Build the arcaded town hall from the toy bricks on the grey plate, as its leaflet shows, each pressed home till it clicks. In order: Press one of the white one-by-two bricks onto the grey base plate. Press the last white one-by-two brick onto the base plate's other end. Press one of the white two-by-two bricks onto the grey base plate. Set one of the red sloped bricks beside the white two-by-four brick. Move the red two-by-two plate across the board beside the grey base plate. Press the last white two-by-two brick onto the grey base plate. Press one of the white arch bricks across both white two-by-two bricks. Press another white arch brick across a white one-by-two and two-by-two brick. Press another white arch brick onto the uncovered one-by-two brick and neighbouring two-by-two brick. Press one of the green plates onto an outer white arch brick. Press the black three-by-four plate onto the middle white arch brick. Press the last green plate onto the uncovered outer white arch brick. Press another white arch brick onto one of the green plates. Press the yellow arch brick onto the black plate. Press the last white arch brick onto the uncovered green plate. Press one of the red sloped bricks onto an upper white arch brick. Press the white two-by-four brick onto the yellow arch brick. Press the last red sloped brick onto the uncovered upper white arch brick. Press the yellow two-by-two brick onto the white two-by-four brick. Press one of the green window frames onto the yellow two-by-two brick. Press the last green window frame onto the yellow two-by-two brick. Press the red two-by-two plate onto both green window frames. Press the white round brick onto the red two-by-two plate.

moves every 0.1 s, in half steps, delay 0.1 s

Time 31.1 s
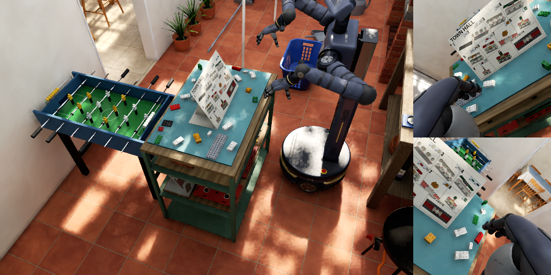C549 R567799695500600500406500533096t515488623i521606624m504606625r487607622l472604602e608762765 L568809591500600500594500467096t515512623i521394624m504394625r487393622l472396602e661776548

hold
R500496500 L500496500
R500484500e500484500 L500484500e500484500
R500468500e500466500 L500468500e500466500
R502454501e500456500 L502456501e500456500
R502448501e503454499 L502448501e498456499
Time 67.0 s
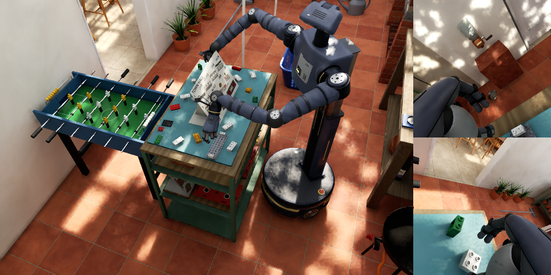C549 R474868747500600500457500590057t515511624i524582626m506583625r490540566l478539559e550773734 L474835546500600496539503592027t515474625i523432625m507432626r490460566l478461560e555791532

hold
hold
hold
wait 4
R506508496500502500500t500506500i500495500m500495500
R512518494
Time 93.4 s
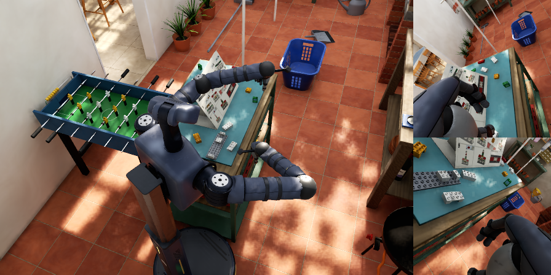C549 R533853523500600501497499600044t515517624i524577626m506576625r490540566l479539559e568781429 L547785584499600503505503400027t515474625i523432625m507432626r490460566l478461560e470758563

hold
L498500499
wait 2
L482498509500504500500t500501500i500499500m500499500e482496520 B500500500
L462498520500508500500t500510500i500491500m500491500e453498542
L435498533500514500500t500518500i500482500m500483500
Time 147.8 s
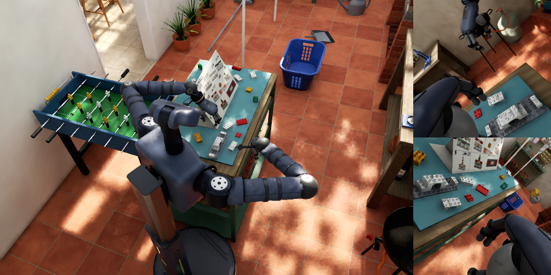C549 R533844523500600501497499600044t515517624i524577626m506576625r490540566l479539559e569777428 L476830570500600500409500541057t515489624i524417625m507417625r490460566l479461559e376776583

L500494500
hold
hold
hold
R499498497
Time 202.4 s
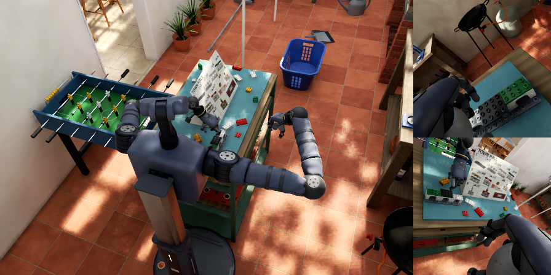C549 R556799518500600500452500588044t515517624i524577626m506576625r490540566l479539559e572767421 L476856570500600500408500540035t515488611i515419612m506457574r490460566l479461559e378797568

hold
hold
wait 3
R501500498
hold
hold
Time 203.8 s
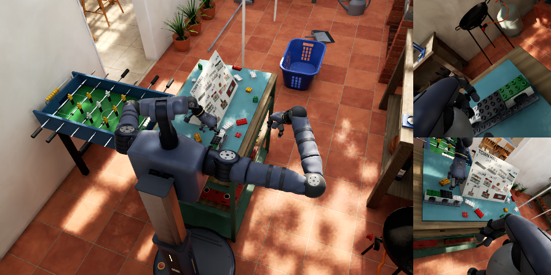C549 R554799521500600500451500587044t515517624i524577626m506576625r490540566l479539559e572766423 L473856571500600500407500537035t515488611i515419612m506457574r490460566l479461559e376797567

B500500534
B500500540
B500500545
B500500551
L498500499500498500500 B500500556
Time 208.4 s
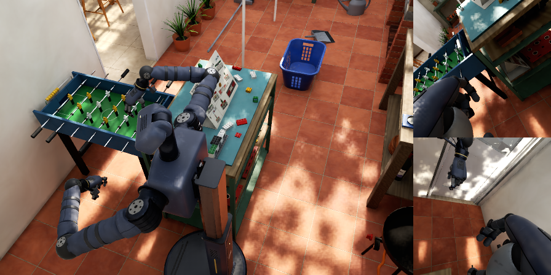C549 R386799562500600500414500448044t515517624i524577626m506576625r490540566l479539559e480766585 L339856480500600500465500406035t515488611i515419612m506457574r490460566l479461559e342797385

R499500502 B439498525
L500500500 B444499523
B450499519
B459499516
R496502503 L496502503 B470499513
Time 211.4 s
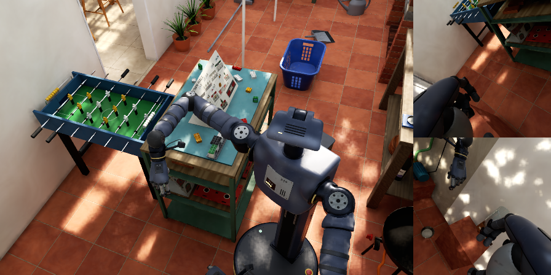C549 R432799446500600500508500400044t515517624i524577626m506576625r490540566l479539559e456767544 L485856367500600500569500427035t515488611i515419612m506457574r490460566l479461559e570797329

B461497567
B463497564
B466497559
B469498552
B473498546
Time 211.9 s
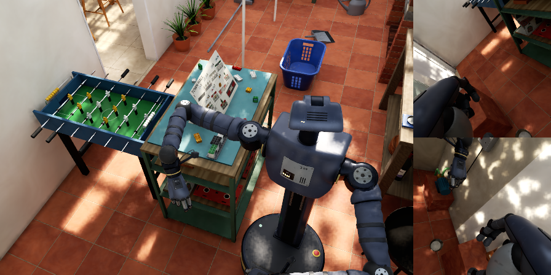C549 R453799429500600500533500406044t515517624i524577626m506576625r490540566l479539559e451767529 L523856366500600500585500447035t515488611i515419612m506457574r490460566l479461559e617797351

R497500501 B476498540
B480498533
L497500501 B484499525
R497502501 B488499520
R496502500 B491499514
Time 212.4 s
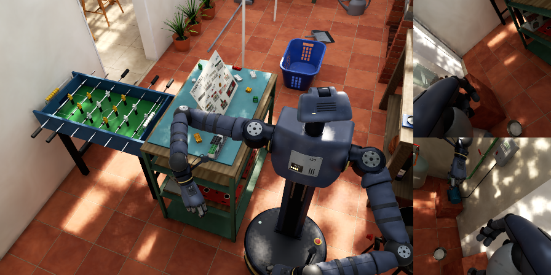C549 R465799422500600500546500411044t515517624i524577626m506576625r490540566l479539559e449767520 L544855370500600500591500459035t515488611i515419612m506457574r490460566l479461559e641797369

L496502498 B495499508
R498500499
hold
hold
hold
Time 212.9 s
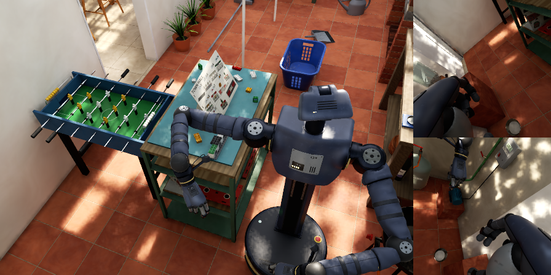C549 R466799422500600500548500412044t515517624i524577626m506576625r490540566l479539559e450766519 L546856371500600500592500461035t515488611i515419612m506457574r490460566l479461559e644797373

hold
hold
hold
hold
B500500500
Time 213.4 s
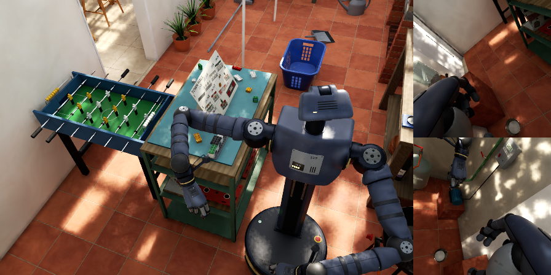C549 R467799422500600500548500412044t515517624i524577626m506576625r490540566l479539559e450766519 L547856370500600500592500461035t515488611i515419612m506457574r490460566l479461559e644797373

B496500500
B488500501
B479500501
B472500498
B464501496
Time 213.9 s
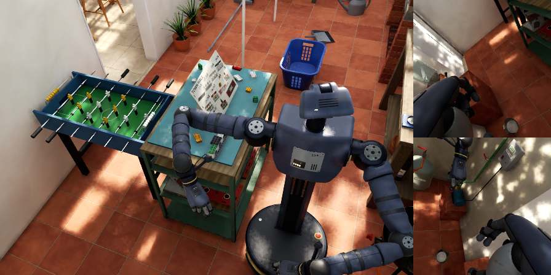C549 R470800424500600500550500413044t515517624i524577626m506576625r490540566l479539559e451766520 L551856375500600500593500463035t515488611i515419612m506457574r490460566l479461559e648797379

B457501497
B451501500
B445501503
B440501505
B436501506
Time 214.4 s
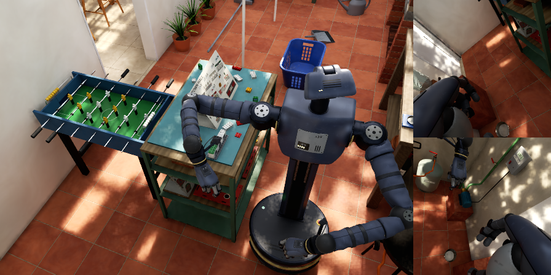C549 R480800448500600500551500414044t515517624i524577626m506576625r490540566l479539559e459766542 L562856400500600500594500465035t515488611i515419612m506457574r490460566l479461559e658797403

B434501507
B432501509
B431501511
B430500511
B431500512
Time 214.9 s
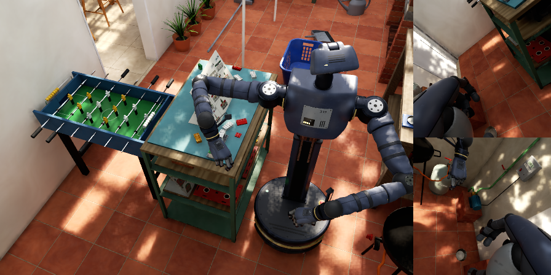C549 R494799480500600500554500416044t515517624i524577626m506576625r490540566l479539559e470766573 L577856434500600500595500467035t515488611i515419612m506457574r490460566l479461559e673797440

B434500511
B437500510
B441500509
B446500508
B452500508
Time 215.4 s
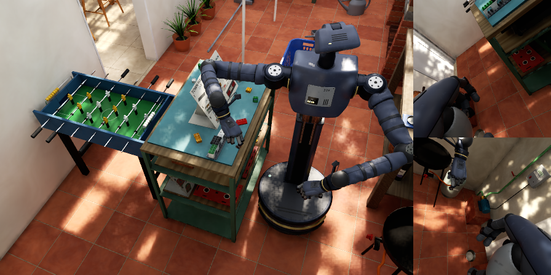C549 R507799510500600500557500418044t515517624i524577626m506576625r490540566l479539559e479766602 L591856467500600500596500471035t515488611i515419612m506457574r490460566l479461559e687797477

B458500507
B465500506
B473500505
B481500503
B489501501
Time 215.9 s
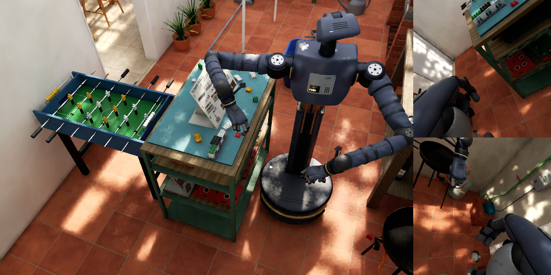C549 R514799527500600500558500419044t515517624i524577626m506576625r490540566l479539559e484766620 L599855486500600499596500473035t515488611i515419612m506457574r490460566l479461559e696797499

B497501499
B500501494
B501501484
B500501473
R497498505 L498498504 B500501463
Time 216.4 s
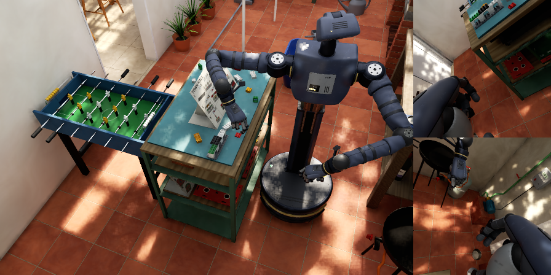C549 R512799531500600500556500417044t515517624i524577626m506576625r490540566l479539559e485766625 L596856487500600500595500470035t515488611i515419612m506457574r490460566l479461559e694797501

L497498505 B500501455
R498500504 B500501448
L498500499 B500501441
B500501435
R501500503 B500501430
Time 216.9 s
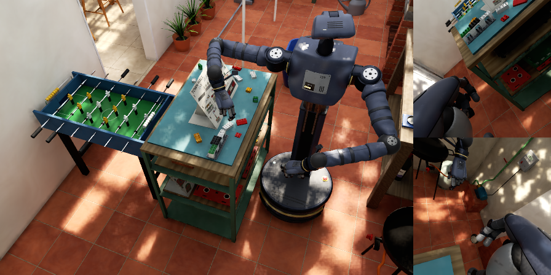C549 R499799555500600500539500408044t515517624i524577626m506576625r490540566l479539559e491766650 L573856496500600500588500452035t515488611i515419612m506457574r490460566l479461559e674797490

B500501426
B500501422
L499500502 B501501420
B501501420
R500500500 B500501421
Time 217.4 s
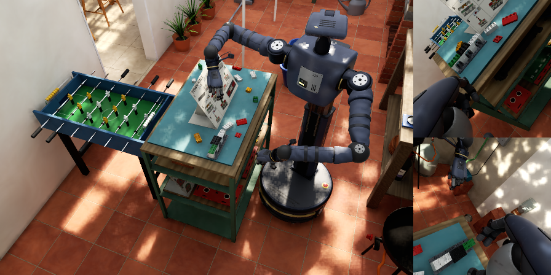C549 R489799594500600500511500401044t515517624i524577626m506576625r490540566l479539559e509766686 L543856516500600500570500429035t515488611i515419612m506457574r490460566l479461559e638797481

B500501423
B501501426
R502498501 B501501429
B501501434
L501500498 B501501441
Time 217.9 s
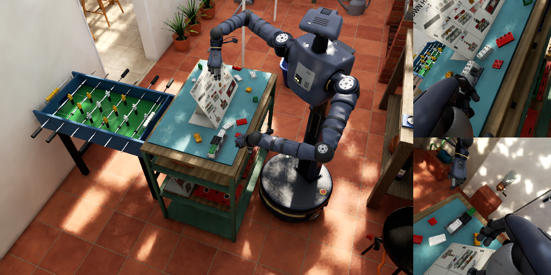C549 R491799633500600500482500402044t515517624i524577626m506576625r490540566l479539559e537766717 L520856543500600500547500412035t515488611i515419612m506457574r490460566l479461559e601797482

B501501448
R502498496 B500501456
B500501464
R501500498 L502500496 B501501474
R499500497 L502500496 B501501483
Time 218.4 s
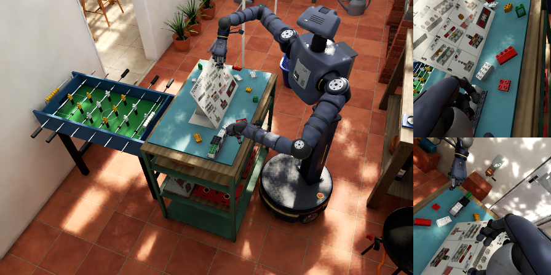C549 R498799656500600500465500406044t515517624i524577626m506576625r490540566l479539559e559766731 L511856562500600500531500405035t515488611i515419612m506457574r490460566l479461559e578797489

R498500495 B501501492
hold
L501500498
hold
hold
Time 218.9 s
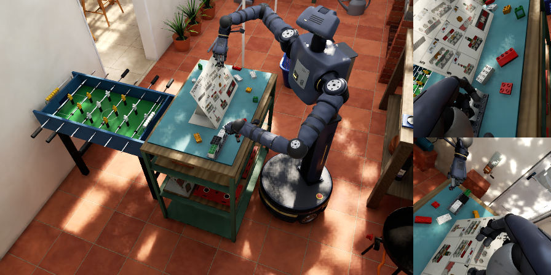C549 R498799658500600500463500407044t515517624i524577626m506576625r490540566l479539559e562766733 L510856564500600500529500404035t515488611i515419612m506457574r490460566l479461559e574797490

hold
B500500500
Rt500495501i499506501m500492496
Rt500485501i496517501m499478483
Rt500477500i494522500m499469463
Rt500477498i494519498m500477457
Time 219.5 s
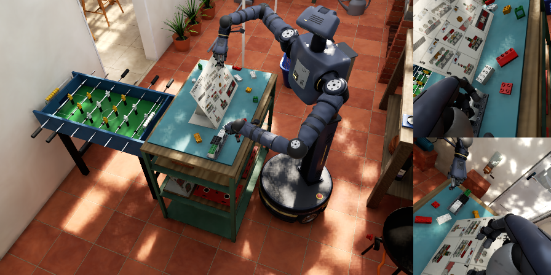C549 R498799658500600500463500407048t515512625i523584627m506566620r490540566l479539559e562766733 L510856564500600500529500404035t515488611i515419612m506457574r490460566l479461559e574797490

Rt500484497i495513496m501490472
Rm501500486
Rm501500494
hold
hold
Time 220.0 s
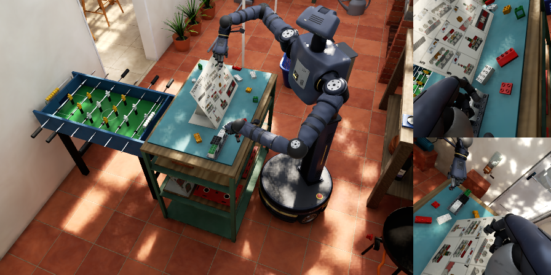C549 R498799658500600500463500407070t515488623i515602625m506544577r490540566l479539559e562766733 L510856564500600500529500404035t515488611i515419612m506457574r490460566l479461559e574797490

R491492509t500509501i499497500 L502484496500490500500
R480484519t501516501i500489500 L502468490500476500500
R461486539500498500500t500516498i500490500 L505460471500460500500
R444492557500496500500t500513492 L509462453500448500500
R432500574500496500500t501513483i500492488 L511470439500442500500
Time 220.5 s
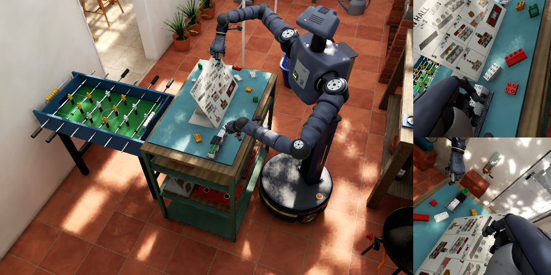C549 R493797663500600500464500407050t515502624i515591626m507544575r490540566l479539559e561767732 L510850561500600500545500411035t515488611i515419612m506457574r490460566l479461559e578794486

R426508586500496500500t501510486i501489483 L511480434500440500500
R426514595500494500500t500505491i501490483 L512486433500440500500
R430520600502494501500t500504496i500498492 L512490433500440500500
R440528602502496501500i500497498 L513494431500440500500
R450536605502496501500t500504500i500497500m500500499 L513496431500440500500
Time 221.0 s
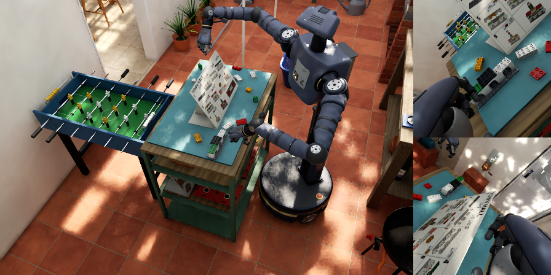C549 R474799686500600499468499405030t516516607i516578608m507544575r490540566l479539559e552770729 L513845543500600500586500449035t515488611i515419612m506457574r490460566l479461559e593790476

R463544606502496501500t500501500 L513498431500440500500
R476554606502496501500t500505499i501497498 L511500430500440500500e532496489
R497566600502494501500t500500499i500500499 L513502431500440500500e527496491
R516576592502494501500t500499500 L513502435500442500500e520500494
R535582581503496499500i500501501 L511502445500450500500
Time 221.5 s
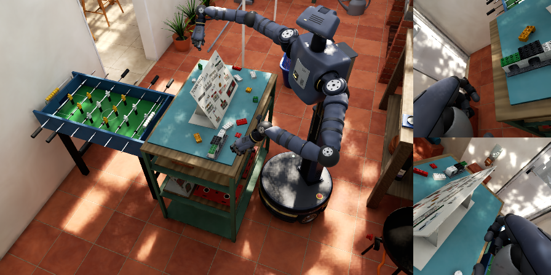C549 R466813715500600499472499404023t516521606i517574607m507544574r490540566l479539559e545774724 L517844523500600500600500503035t515488611i515419612m506457574r490460566l479461559e603790472

R550586568503496499500 L507502457500462500500
R561592553502496501500 L505502476500480500500
R565594540502494501500
R566596529500494500500
R564600519500496500500
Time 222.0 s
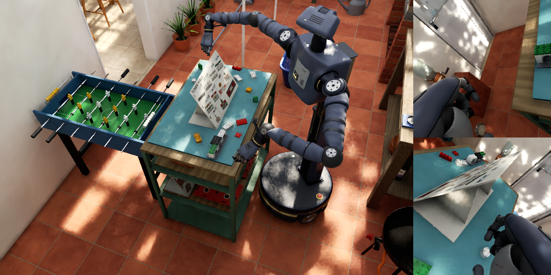C549 R479838732500600500477500403026t516519606i517575608m507544574r490540566l479539559e552776728 L518845514499600500595501532035t515488611i515419612m506457574r490460566l479461559e606790471

R558604512500496500500
R551606509500496500500
R537598506500496500500e489530490
R523588502500496500500
R509566500
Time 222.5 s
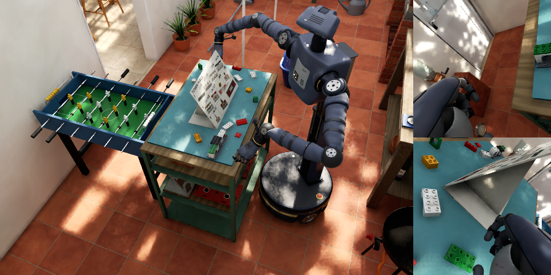C549 R494866736500600500481500402026t516519606i517575608m507544574r490540566l479539559e555780729 L518845514499600500595500532035t515488611i515419612m506457574r490460566l479461559e606790471

R507548499501498498500
R503524499
hold
hold
hold
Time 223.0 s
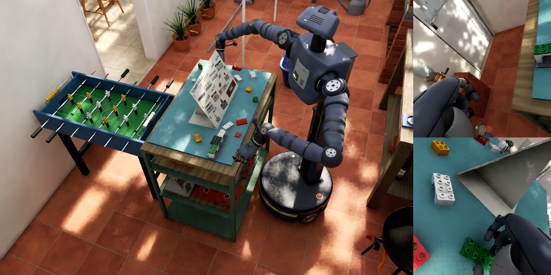C549 R496877736500600500482500402026t516519606i517575608m507544574r490540566l479539559e552787726 L518845514500600500595500531035t515488611i515419612m506457574r490460566l479461559e606790471

R499508497
R497520496500498500500
R497522496
R498518499e498522490
Re504516495
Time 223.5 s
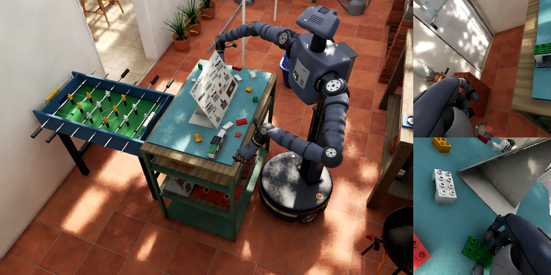C549 R495880735500600500483500401026t516519606i517575608m507544574r490540566l479539559e550791724 L518845514500600500595500531035t515488611i515419612m506457574r490460566l479461559e606790471

hold
R502502501
hold
hold
R500504500i499500501
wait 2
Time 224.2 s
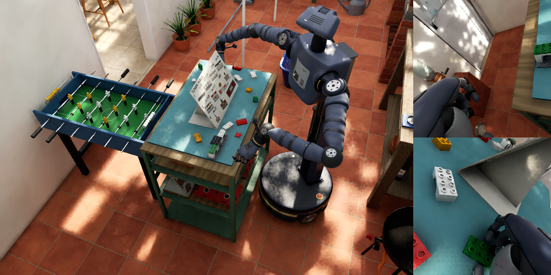C549 R496881735500600500483500401026t516518606i516575607m507544574r490540566l479539559e551793724 L518845514499600500595500531035t515488611i515419612m506457574r490460566l479461559e606790471

R499506502t500505500i500495501
hold
hold
R500506504502500501500i501495500
Ri501495500
Rt500498500
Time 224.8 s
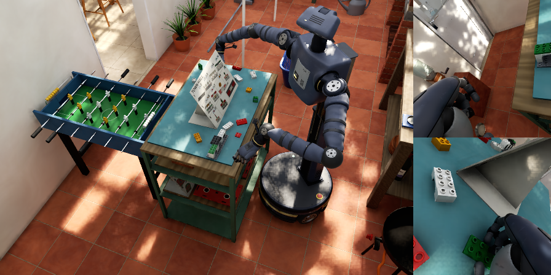C549 R495881735500600499483499401020t516523606i517572607m507544574r490540566l479539559e551793724 L518845514499600500595500531035t515488611i515419612m506457574r490460566l479461559e606790471

Rt500495500i500496501
Ri500496500
Ri500496501
Ri501496500
Ri501496501 L499498502
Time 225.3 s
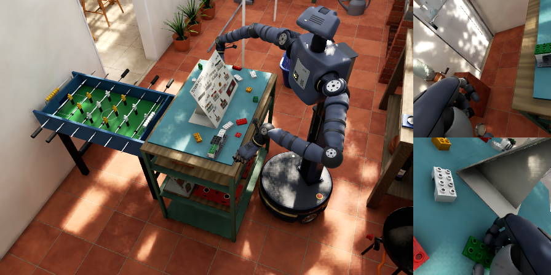C549 R495881735500600500483500401021t517520606i517567607m507544574r490540566l479539559e551793724 L518845514499600500595500531035t515488611i515419612m506457574r490460566l479461559e606790471

Ri501496500
Ri500496501
Ri500496500
Rt500501500i500499500
Rt500505499i500497498m500500498r500500498l500500498
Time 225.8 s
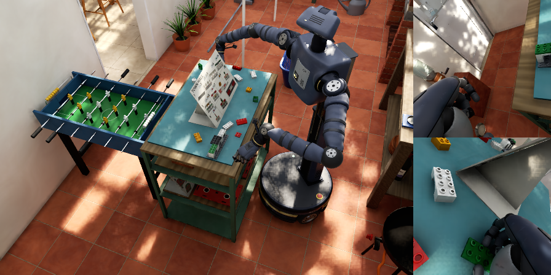C549 R495881735500600500483500401020t516519606i518563607m507544574r490540566l479539559e551793724 L518845514499600500595500531035t515488611i515419612m506457574r490460566l479461559e606790471

Rt500508498i501494497m500500497r500500497l501500497
Rt500507499m500500497
Rt500506498i501491497m500500497r500500497l501501497
Rm500500497r500500497
Rm500500497l500500498e493496497
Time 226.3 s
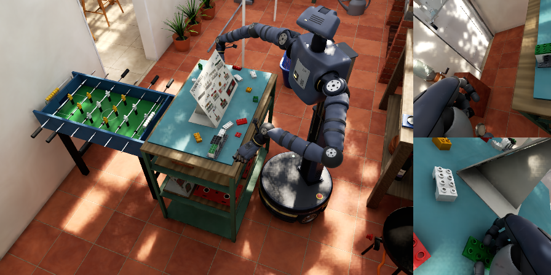C549 R496881736500600500483500401016t516523607i517565608m507544570r490540562l479540556e551793724 L518845514499600500595501531035t515488611i515419612m506457574r490460566l479461559e606790471

Rm500500497r500500497l500500498
Re490494498
R501504498m500500497r500501497l500501498
R501496498
R502488501
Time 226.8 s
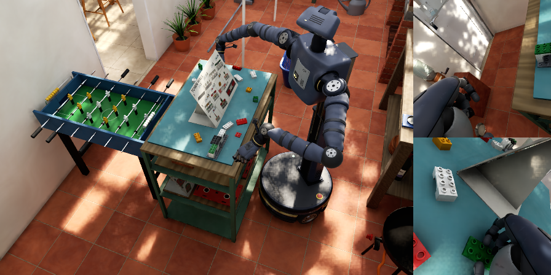C549 R496881735500600500483500401016t517523607i517565608m507544565r490541558l479540553e550791724 L518845514500600500595500531035t515488611i515419612m506457574r490460566l479461559e606791471

R501478503i502490496m500501498r499501499l500501499
R500464500
R501438498
R501410498503500499500r500501499l500501499
R501392498508500497500
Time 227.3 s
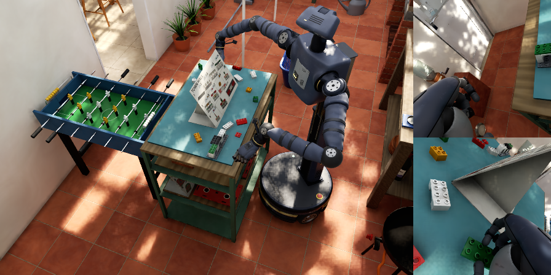C549 R496870736500600501483501401017t517524607i518566608m507545563r490542557l478541552e553783728 L518845514500600500595500531035t515488611i515419612m506457574r490460566l479461559e606790471

R500382496511500496500
R502378492511498496500
R503378488511498496500
R503380484512500494500
R505386480512500494500
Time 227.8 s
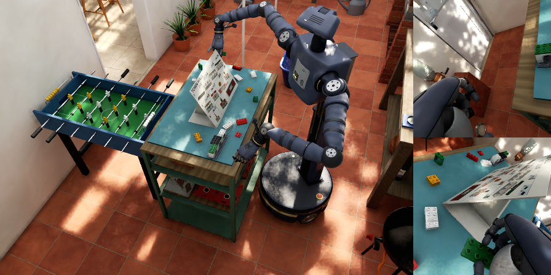C549 R496837734503599511484512402017t517524607i518566608m507545563r490542556l478542551e566764734 L518845514500600500595500531035t515488611i515419612m506457574r490460566l479461559e606790471

R506402478511500496500
R507422477508500497500
R507444477505498498500
R505466476503500499500
R501486470500508500500
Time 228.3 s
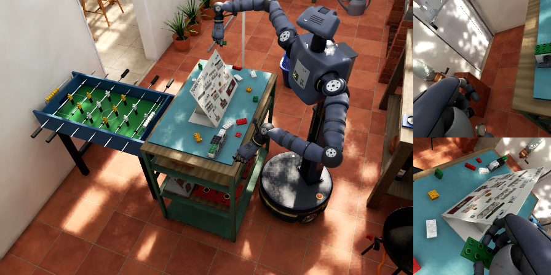C549 R498815728505598520485520403017t517524607i518566608m507545563r490542556l478542551e572757735 L518845514500600500595500531035t515488611i515419612m506457574r490460566l479461559e606790471

R499496455497514501500
R497498432497522501500
R494496411495530502500
R493496393495536502500
R494498382494540504500
